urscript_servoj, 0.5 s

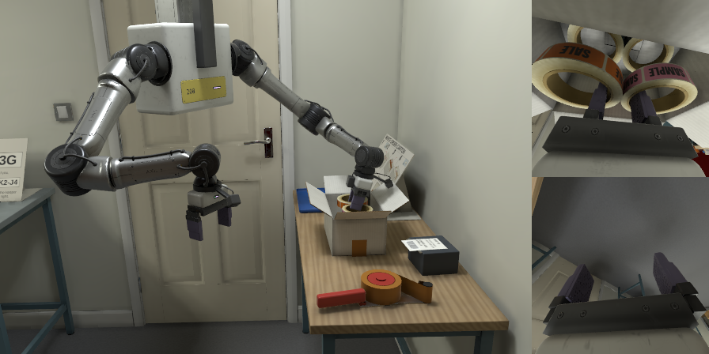R joints 14 52 -30 116 51 -96 39, 393 -333 248, 0 0 -100, 0 -100 0, 94. L joints 37 35 -55 72 65 -84 61, 499 277 138, -21 -15 -97, 57 -82 0, 38. Torso joints 562. Base. Camera 1131 -1082 680, -57 77 -28, 81 59 -4
servoj([0.2375, 0.8992, -0.5297, 2.0221, 0.8924, -1.6724, 0.6777]) # right
rq_move(0) # right
servoj([0.6524, 0.6159, -0.9583, 1.2649, 1.1313, -1.4724, 1.0642]) # left
rq_move(153) # left
set_torso([0.562])
set_base([0.000, 0.000, 0.0000])

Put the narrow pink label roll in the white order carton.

servoj([0.6349, 0.5119, -0.9888, 1.0150, 1.1047, -1.3364, 0.9369]) # left
rq_move(99) # left
